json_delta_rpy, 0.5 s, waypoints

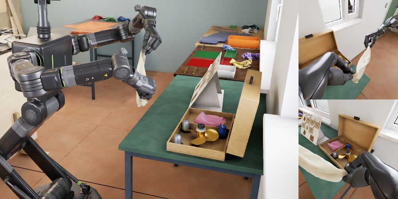R 574 -196 1078, -22 49 -85, 91 40 0, 0, tips 14 37 125, 24 47 125, 8 48 126, -10 43 56, -22 42 51. L 495 83 1196, -29 -49 -82, -89 46 5, 0, tips 15 -44 125, 26 -50 126, 8 -50 126, -10 -43 56, -22 -42 51. Base. Camera 930 -1431 1556, -24 90 -36, 96 27 2

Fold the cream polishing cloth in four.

{"right": {"position": {"x": -8.2, "y": -0.2, "z": -10.0}, "rotation": {"roll": 1.0, "pitch": 0.3, "yaw": 1.7}, "thumb": {"thumb_x": 2.1, "thumb_y": 18.3, "thumb_z": -6.0}, "index": {"index_x": -2.6, "index_y": -6.8, "index_z": -2.7}, "middle": {"middle_x": -2.4, "middle_y": -7.8, "middle_z": -4.1}, "ring": {"ring_x": -0.2, "ring_y": 0.1, "ring_z": -0.1}, "little": {"little_x": 0.5, "little_y": 0.0, "little_z": -0.1}}, "left": {"position": {"x": 0.5, "y": -1.9, "z": 0.0}, "rotation": {"roll": 1.7, "pitch": 0.3, "yaw": -3.0}, "thumb": {"thumb_x": 1.6, "thumb_y": -19.0, "thumb_z": -7.7}, "index": {"index_x": -5.8, "index_y": 11.1, "index_z": -5.0}, "middle": {"middle_x": -3.0, "middle_y": 9.6, "middle_z": -5.9}, "ring": {"ring_x": 0.1, "ring_y": 0.4, "ring_z": 0.0}, "little": {"little_x": 0.7, "little_y": 0.8, "little_z": 0.6}}, "base": {"forward": -0.1, "left": -0.4, "turn_left": 0.0}}
